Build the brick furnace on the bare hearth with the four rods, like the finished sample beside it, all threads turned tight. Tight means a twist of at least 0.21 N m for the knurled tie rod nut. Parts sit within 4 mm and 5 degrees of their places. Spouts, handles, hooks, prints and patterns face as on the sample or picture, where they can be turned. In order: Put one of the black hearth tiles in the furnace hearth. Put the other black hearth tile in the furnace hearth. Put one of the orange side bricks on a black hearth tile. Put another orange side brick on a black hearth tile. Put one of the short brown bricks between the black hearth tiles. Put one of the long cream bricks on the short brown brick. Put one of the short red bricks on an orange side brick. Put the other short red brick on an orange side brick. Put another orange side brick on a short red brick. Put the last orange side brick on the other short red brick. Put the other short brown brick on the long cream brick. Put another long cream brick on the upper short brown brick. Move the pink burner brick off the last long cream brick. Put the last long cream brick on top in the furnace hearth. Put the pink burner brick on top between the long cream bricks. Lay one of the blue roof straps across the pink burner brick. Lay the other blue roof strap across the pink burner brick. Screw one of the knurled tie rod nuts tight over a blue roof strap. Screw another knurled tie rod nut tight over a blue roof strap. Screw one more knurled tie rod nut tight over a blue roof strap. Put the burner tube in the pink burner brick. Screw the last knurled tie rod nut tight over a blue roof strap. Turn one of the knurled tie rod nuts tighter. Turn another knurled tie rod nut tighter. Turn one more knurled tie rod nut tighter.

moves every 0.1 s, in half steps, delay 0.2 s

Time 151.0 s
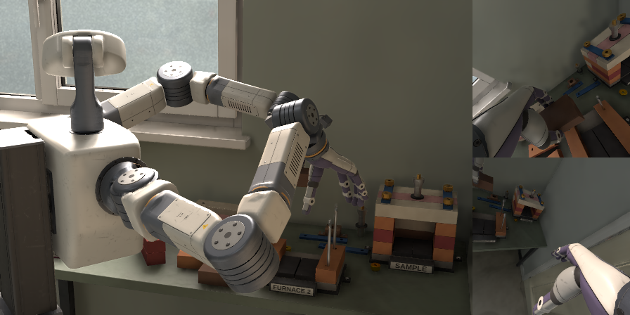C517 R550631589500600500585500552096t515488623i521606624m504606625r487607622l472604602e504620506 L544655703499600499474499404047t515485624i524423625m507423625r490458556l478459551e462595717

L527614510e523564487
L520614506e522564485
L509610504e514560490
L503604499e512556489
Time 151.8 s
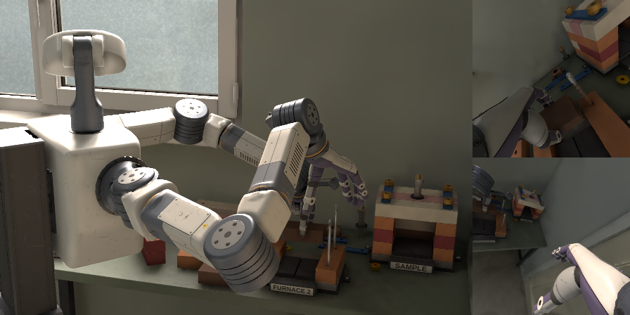C517 R550631589500600500585500552096t515488623i521606624m504606625r487607622l472604602e504620506 L551695706500600500473500404047t515485624i524423625m507423625r490458556l478459551e471620712

hold
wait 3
L497498501
hold
hold
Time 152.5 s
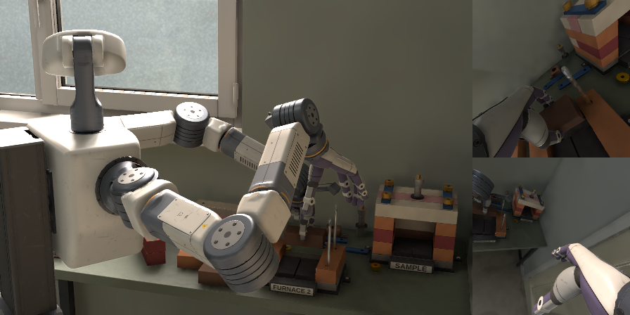C517 R550631589500600500585500552096t515488623i521606624m504606625r487607622l472604602e504620506 L551698706500600500473500404047t515485624i524423625m507423625r490458556l478459551e471622712

L500498500500502500500
hold
hold
L501504498
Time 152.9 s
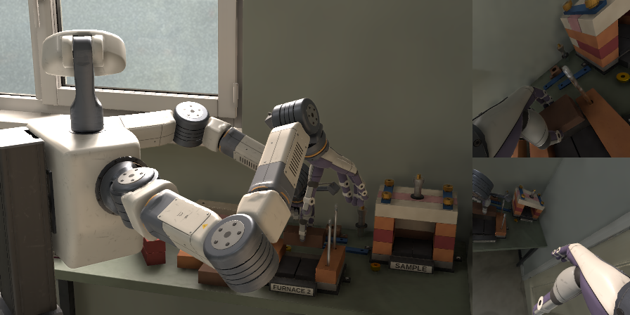C517 R550631589500600500585500552096t515488623i521606624m504606625r487607622l472604602e504620506 L551698707500600500473500404047t515485624i524423625m507423625r490458556l478459551e471622712

L503508499502500501500t505458486r500499500
L503514499
L500516500
L499522502
L500526500
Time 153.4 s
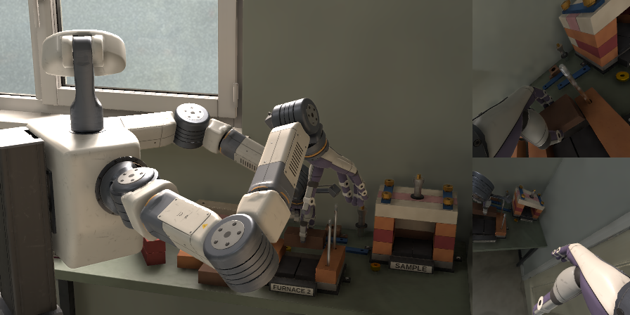C517 R550631589500600500585500552096t515488623i521606624m504606625r487607622l472604602e504620506 L551699706499600501472500404047t516485624i524423625m507423625r490457556l478459551e471623711

L500532500
L500532500e497536501
L500526500e497532501
L498520499e498518499
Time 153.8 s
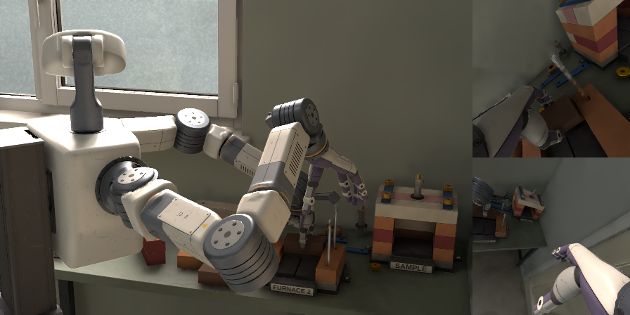C517 R550631589500600500585500552096t515488623i521606624m504606625r487607622l472604602e504620506 L551704707499600501472500404047t516485624i524423625m507423625r490457556l478459551e472627710

hold
L500502500
hold
L500500500t502458486
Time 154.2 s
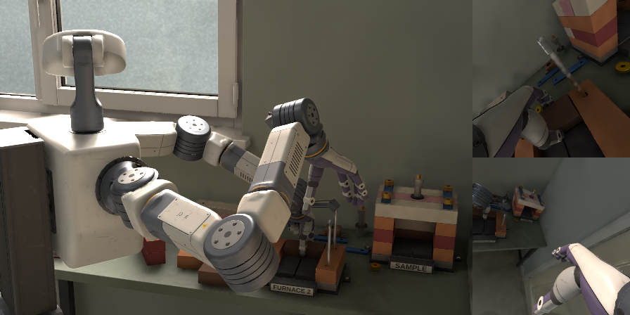C517 R550631589500600500585500552096t515488623i521606624m504606625r487607622l472604602e504620506 L551709707499600501472500404047t516485624i524423625m507423625r490457556l478459551e471631710

hold
hold
Lt502468491i499516497m499516495
Lt501489499i500505500m500506499
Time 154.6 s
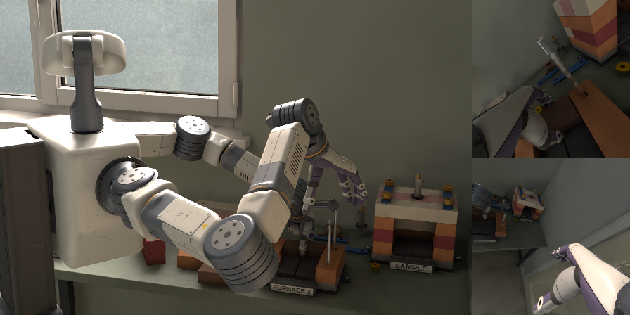C517 R550631589500600500585500552096t515488623i521606624m504606625r487607622l472604602e504620506 L551709707499600501472500404047t516485624i524423625m507423625r490457556l478459551e471631710

Lt501501500i500499500m500499500
Lt501503500i500497500m500497500
Lt500504500i500495500m500495500
Lt500509500i499490500m500491500r500502503l500500503
Lt499506500i499494500m500494500r500501503l500501503
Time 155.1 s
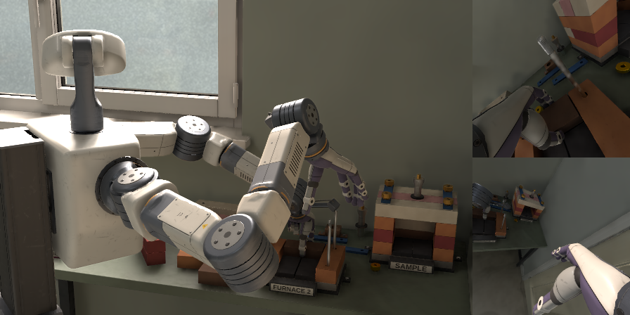C517 R550631589500600500585500552096t515488623i521606624m504606625r487607622l472604602e504620506 L551709707499600501472500404051t516487624i524421626m507421626r490457556l478459551e471631710

Lt499502500i500499500m500498500r500502507l501502506
Lt499498500i500502500r500500504l500501503
L500498500r500500504
L500496500r500500502l500500502
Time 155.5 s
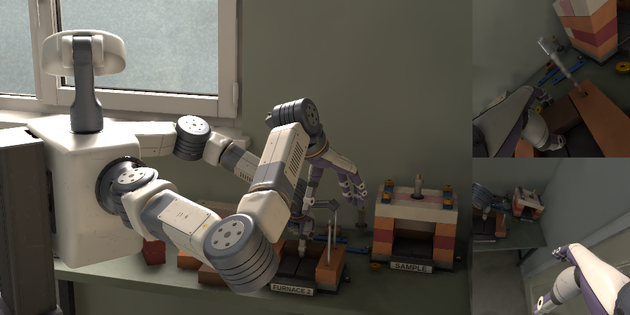C517 R550631589500600500585500552096t515488623i521606624m504606625r487607622l472604602e504620506 L551709707499600501472500404066t515495624i523413626m507413626r490458559l478459553e471631710

L500486500t500499500r500500502
L500478500
L500476500r500501501l501500502
L500478500r500501501
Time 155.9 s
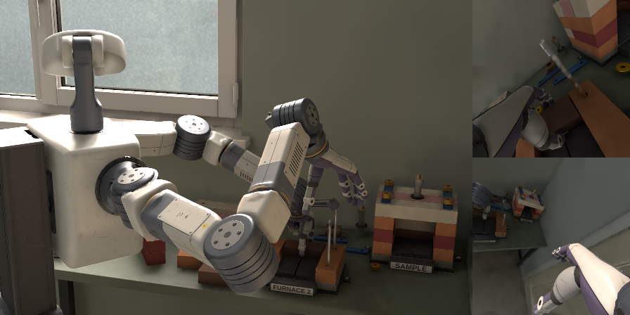C517 R550631589500600500585500552096t515488623i521606624m504606625r487607622l472604602e504620506 L551708707499600501472501404063t515492624i524415626m507414626r490459564l478460558e471630711

L500486500
Lr500500501
hold
hold
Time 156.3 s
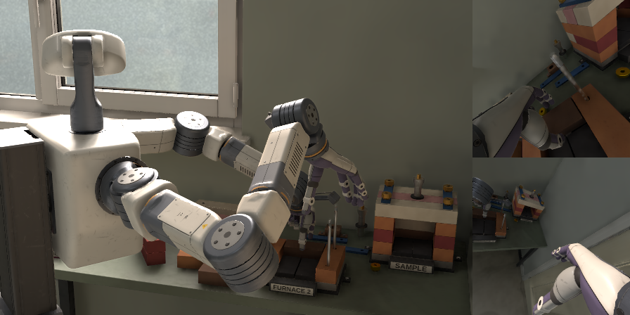C517 R550631589500600500585500552096t515488623i521606624m504606625r487607622l472604602e504620506 L551704707500600501472501404063t515492624i524415626m507414626r490460566l479460559e471628712

hold
hold
L500502500
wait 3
L500498500
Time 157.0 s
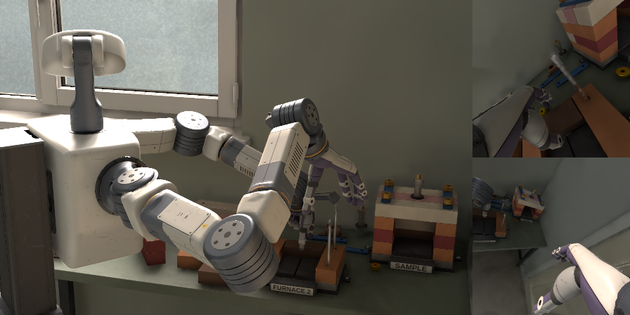C517 R550631589500600500585500552096t515488623i521606624m504606625r487607622l472604602e504620506 L551704707499600501472500404063t515492624i524415626m507414626r490460566l479460560e471628711

R500492500e500492500 L500492500e500490500
R500478500e500478500 L500478500e500476500
R500462500e500462500 L500462500e500462500
R500450500e502454501 L500450500e500452500
R500444500e505450503 L500444500e499448502
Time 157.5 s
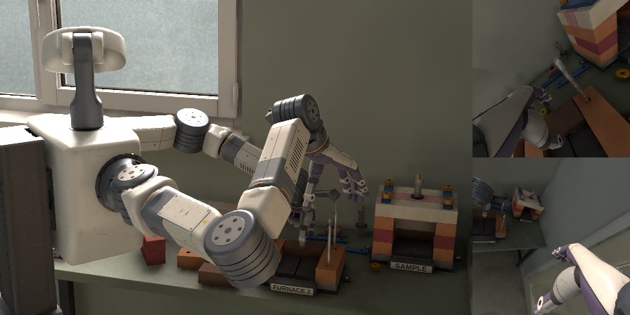C517 R550628589500600500585500552096t515488623i521606624m504606625r487607622l472604602e504618506 L551701707499600501472500404063t515492624i524415626m507414626r490460566l479460560e471626711

R500446500e503452502 L500446500e499450502
R500452500e502454501 L500452500e499452502
R500456500e500456500 L500458500e500456500
R500456500e500456500 L500456500e500456500
